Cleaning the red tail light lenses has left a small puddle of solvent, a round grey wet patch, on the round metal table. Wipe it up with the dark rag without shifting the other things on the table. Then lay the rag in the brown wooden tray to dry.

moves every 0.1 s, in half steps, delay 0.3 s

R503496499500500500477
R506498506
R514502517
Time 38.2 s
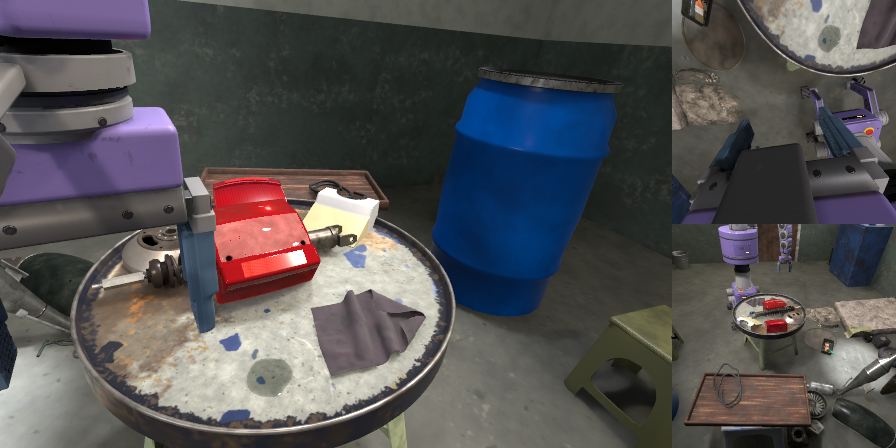C527 R473541295501600500588499548094e488419289

R529506534500498500500
R545508551500494500500
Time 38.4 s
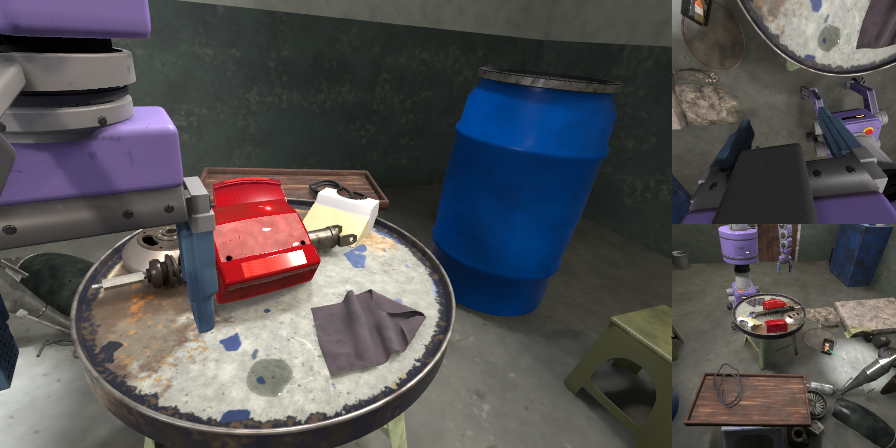C527 R473541295501600500588499548088e488419289

R558510568500494500500
R568514579500494500500
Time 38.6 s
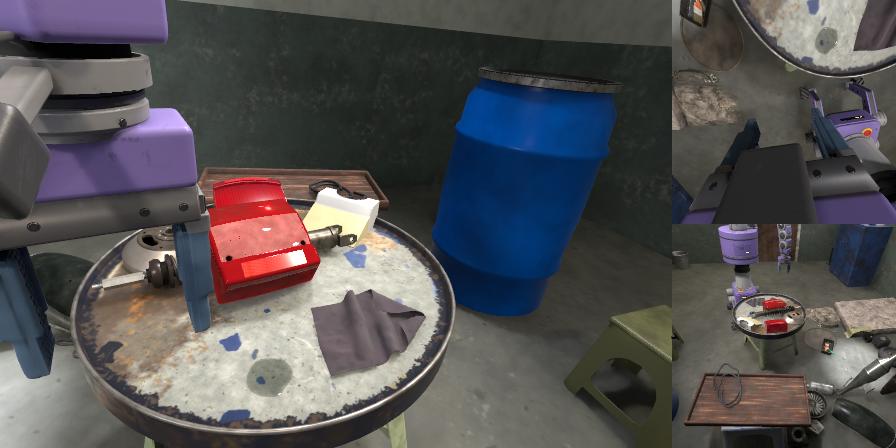C527 R475541297501600500588499548071e489419290

R571516583500494500500
R573514583502494501500
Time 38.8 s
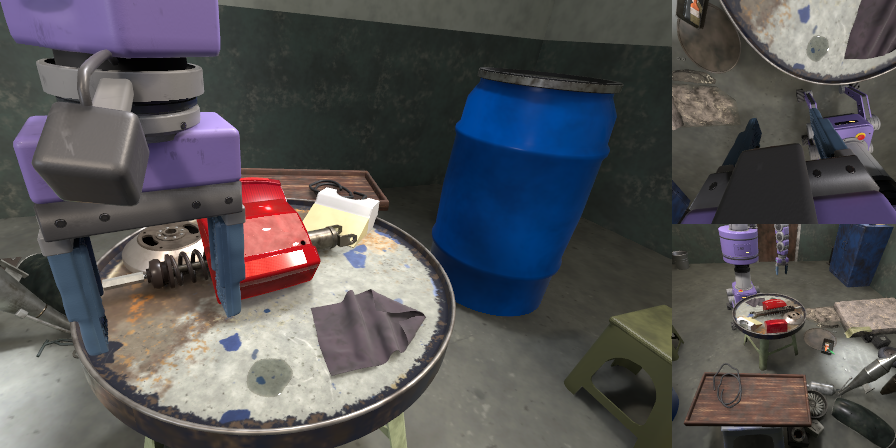C527 R480542304501600500586500550071e492420296

R573514583502494501500
R570514584502492501500
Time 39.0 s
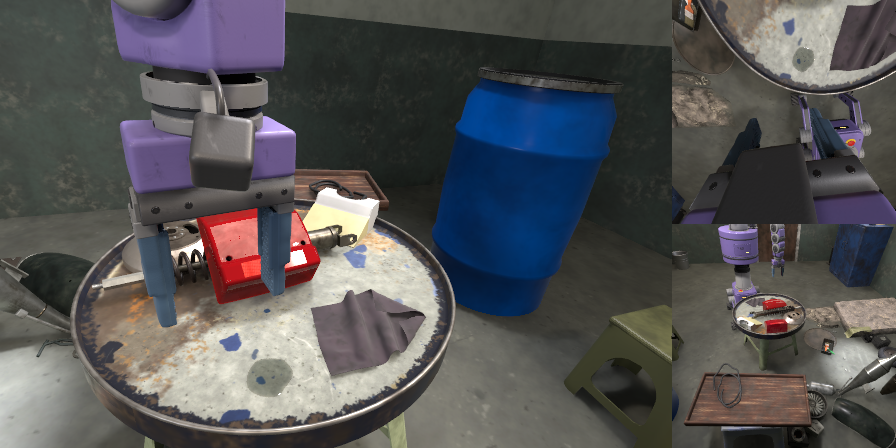C527 R487544313500600499585500552071e497422305

R568520584502492501500
R567526581502494501500
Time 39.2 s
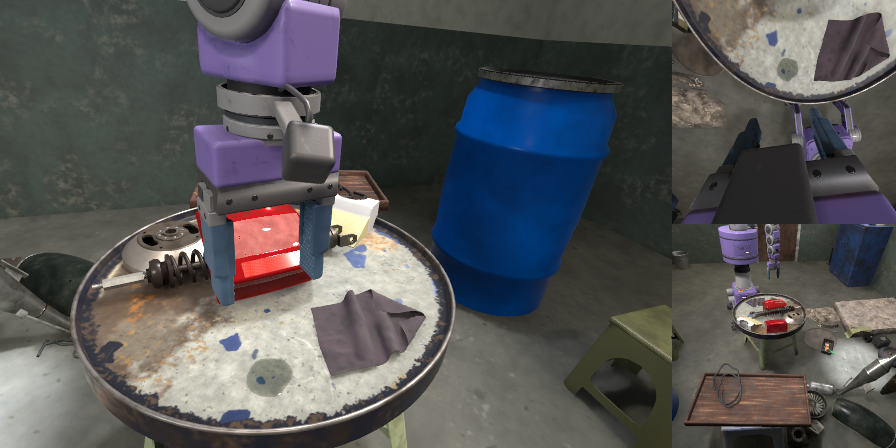C527 R495546321500600499584500554071e503423314

R564538578503494499500
R559552575503494499500
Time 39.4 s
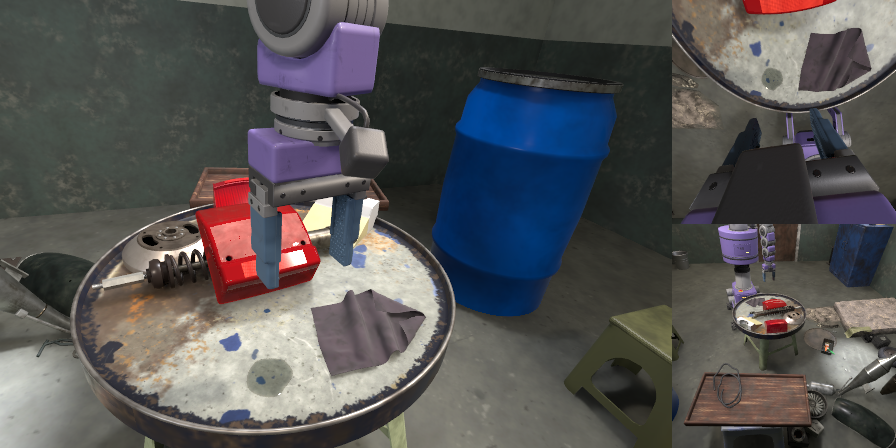C527 R502548331500600499582501557071e510425322

R548568563502494501500
R540578548502494501500
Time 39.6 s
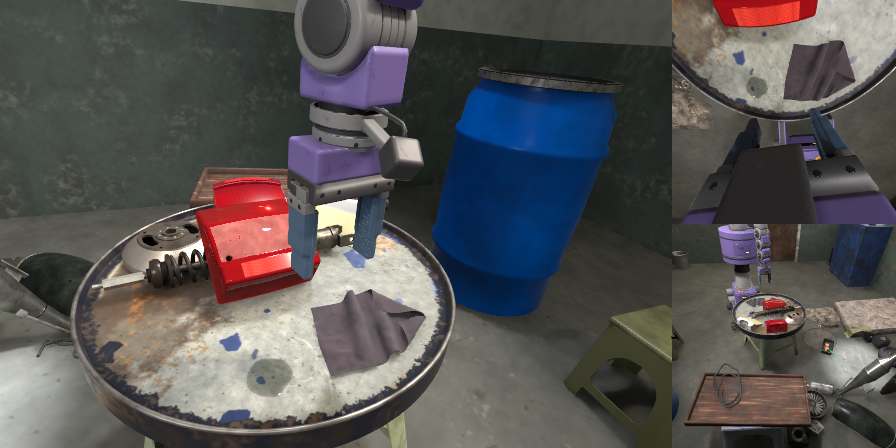C527 R509552339500600499581501558071e518429330

R529578536
R520570523
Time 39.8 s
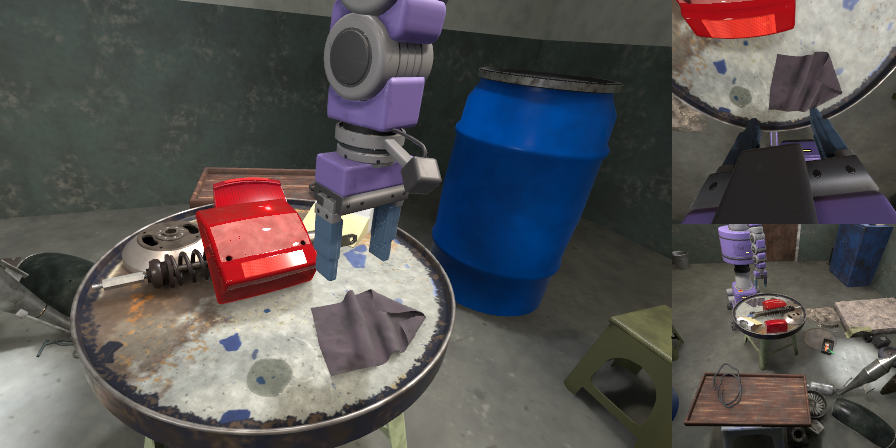C527 R515559347500600499580501560071e524435336

R512556516
R508540509
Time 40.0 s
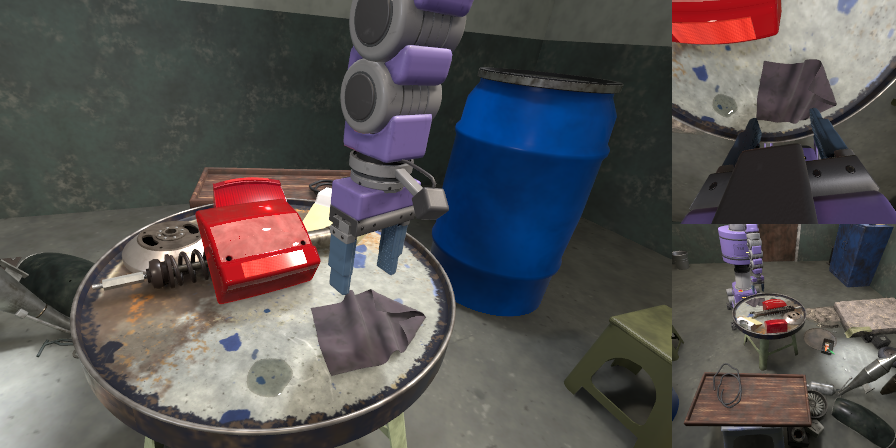C527 R519568351500600499579501562071e528444340

R500522506
hold
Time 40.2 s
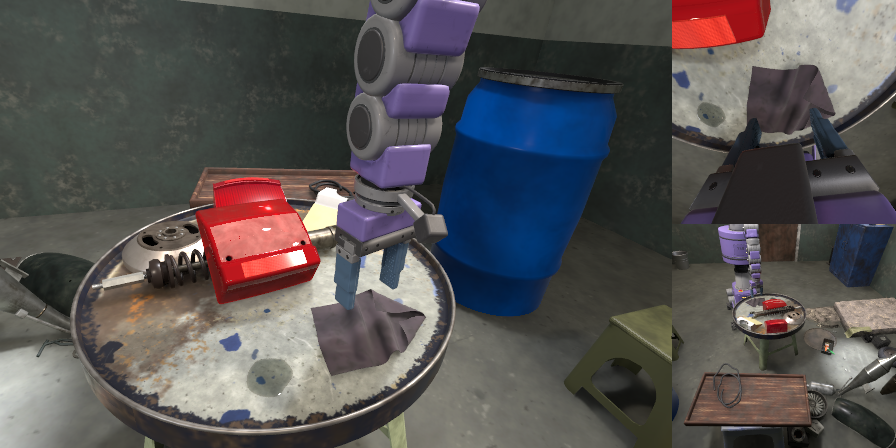C527 R521575353500600499578501562071e528452341

hold
hold
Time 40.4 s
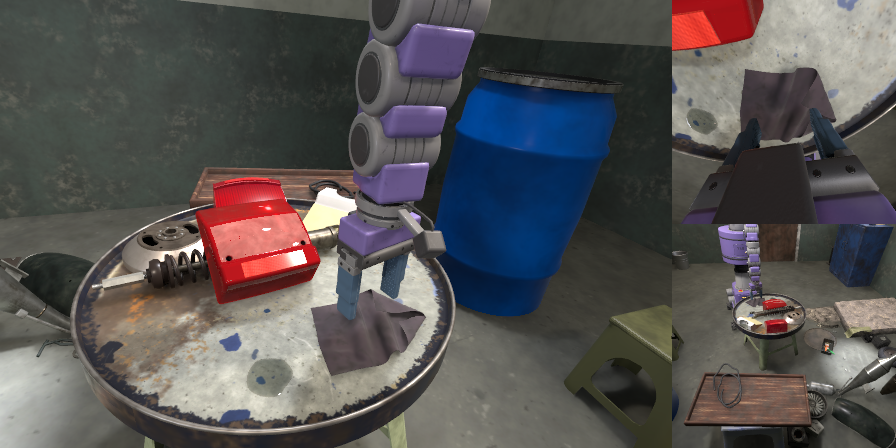C527 R521579354500600500579500562071e528457341

hold
hold
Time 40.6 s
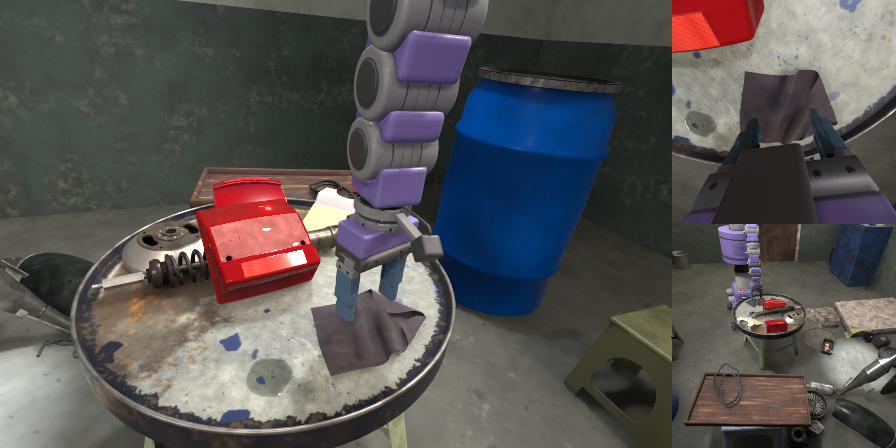C527 R521580355500600500578500562071e527458341

R503496499
R504494499
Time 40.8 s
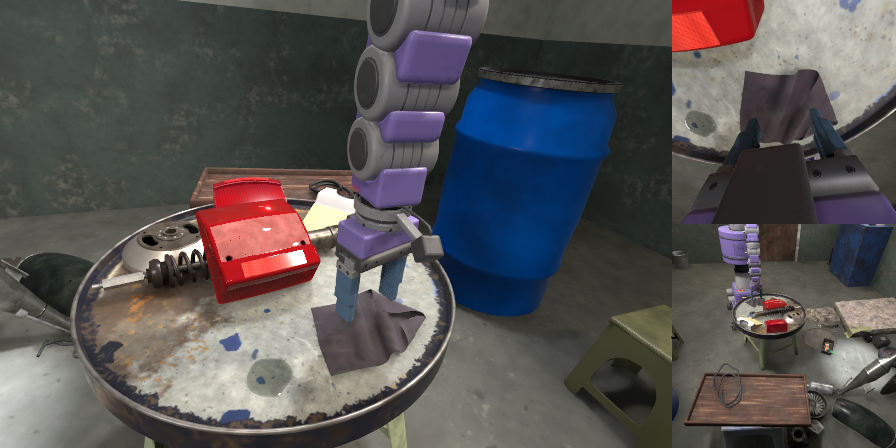C527 R521580354500600500578500562071e527458341

hold
R503496499
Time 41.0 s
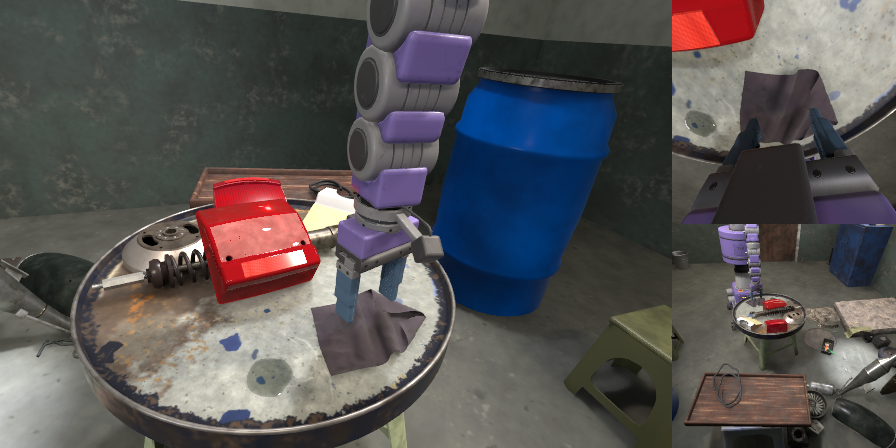C527 R521580354500600500578500562071e527458341

hold
hold
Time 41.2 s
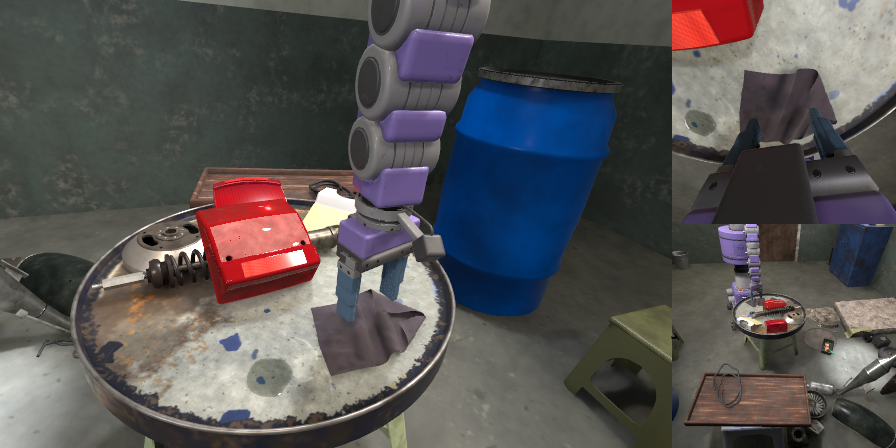C527 R522579354500600500578500562071e527457341

R500498500
R500502500
